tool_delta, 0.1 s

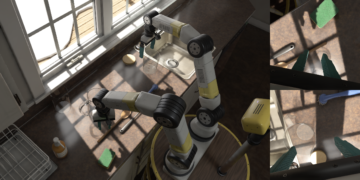R 151 1084 1183, 0 100 0, -62 0 -78, 110. L -89 1160 646, 0 100 0, -99 0 -16, 39. Camera 1294, 5 79 62, 100 -7 0

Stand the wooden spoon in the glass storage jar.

R500500500 L501508513500500518500
